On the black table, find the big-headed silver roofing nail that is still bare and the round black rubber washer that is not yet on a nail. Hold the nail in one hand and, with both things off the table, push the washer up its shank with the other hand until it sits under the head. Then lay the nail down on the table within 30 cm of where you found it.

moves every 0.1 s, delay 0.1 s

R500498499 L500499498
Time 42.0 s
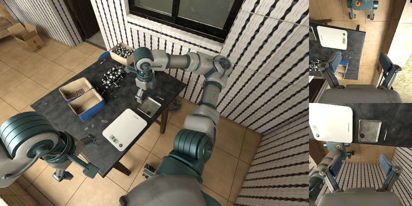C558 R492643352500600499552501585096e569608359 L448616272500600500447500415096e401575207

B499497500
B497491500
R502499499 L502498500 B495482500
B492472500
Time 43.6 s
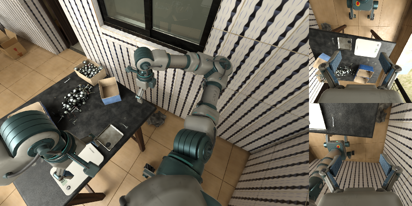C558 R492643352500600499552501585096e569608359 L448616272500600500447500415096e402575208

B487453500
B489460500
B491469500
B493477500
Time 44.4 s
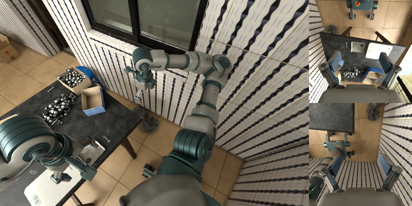C559 R490643350500600499552501585096e566606357 L446616270500600500447500415096e399575203

hold
hold
hold
hold
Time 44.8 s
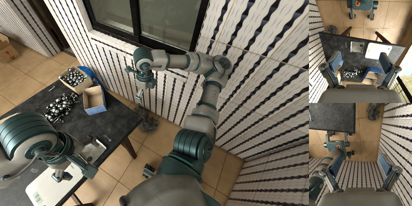C558 R492643352500600499552501585096e569607359 L448616271501600500447500415096e401575207

hold
hold
hold
R491502490500501499460 L494509501501492498460
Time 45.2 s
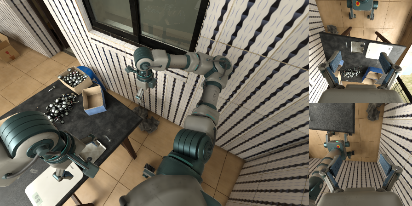C558 R492643352500600499552501585096e569608359 L448616272500600500447500415096e401575207

R481507482499502499460 L488520504501484495460
R472511475499502498460 L482528506501478493460
R468513471499503498460 L480532508502473492460
R467514469498503498467 L480535508502472492466
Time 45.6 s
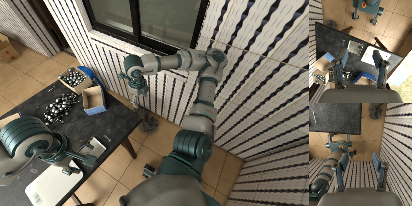C558 R483648344503600498555500584054e561601361 L442626274508600502472504404056e397580205

R467515469498503499500 L481535508502472492500e489521490
R468516470498503499500 L482535509502471492500e490520489
R469517471498503499500 L482536509502471492500e491521490
R468518471498504499500 L482536508502472493500e491524490
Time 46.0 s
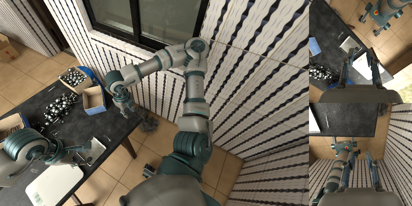C558 R470654333506600496558500581032e541590363 L435641278517598509510507401033e393590200

R468519471498504499500 L483536508503472493500e492524490
R469521471498503499500 L483536507503472492500e492523490
R471523472498503499500 L484537507502471492500
R472525473498503499500 L486538507502471492500
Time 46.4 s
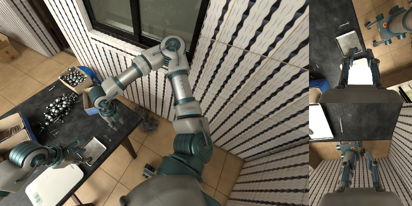C558 R455665319510599493563500578032e520586360 L426659283523595521556504417033e390600195

R474528475498503499500 L487538506503473493500
R478530479 L490536504502483496500
R483530484500501501500 L493533502501493499500
R490525491500501501500 L496526501
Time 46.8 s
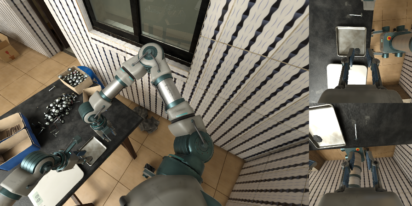C558 R445678310512599491565499576032e501591357 L422676286524592530579499439033e388610193

R496518495 L499517501
R499509498 L501509500
hold
hold
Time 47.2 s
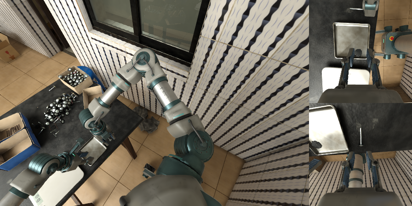C558 R443685308512599490566500575032e496596355 L421683286523592531580500440033e388615194

hold
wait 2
R501498499 L501497499
hold
R501498499
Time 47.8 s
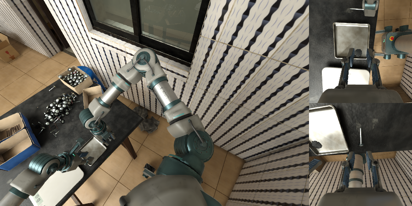C558 R443685308511599490566500575032e496596355 L421683286523592531580500440033e388615194

L501498499
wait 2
R501500500 L500500500
R500502501 L500502500
R500504501 L500503500
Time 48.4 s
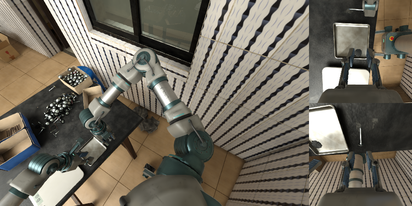C558 R443685308511599490566500575032e496596355 L421683286523592531580500440033e388615194

R500504501 L499503501
R500504501 L499503501
R500503500 L500503500e501501504
R500503500 L500503500e500501501
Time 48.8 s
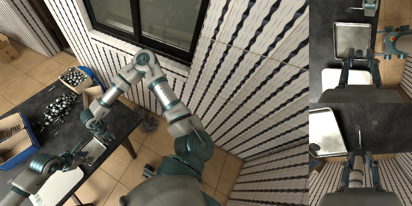C558 R443687309511599490566500575032e495597355 L420685287523592531580500440033e388616194

R500503501 L499502501e500503501
R500504501 L499503501500500499500e500504501
R500503500 L500502501
R501504499 L500503500
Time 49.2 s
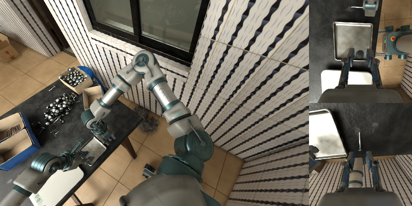C558 R443689310511599490566500575032e495599355 L419687288524592531580500440033e388617195

R501503499 L500503500
R501503499
R501504499 L500499499
R500504499
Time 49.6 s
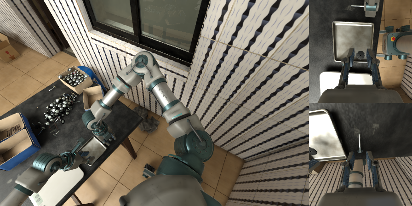C558 R443692310511599490566500575032e494600355 L419689288524592531580499440033e388617196

R500503499
R501503499
R501504499
R501504499
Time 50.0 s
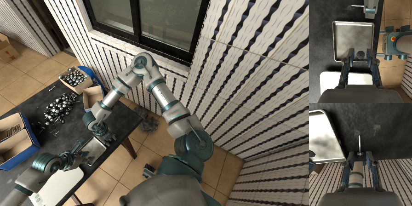C558 R443694310511599490566500575032e494601355 L419689288524592531580499440033e388617196

R501499499
R501498500
hold
hold
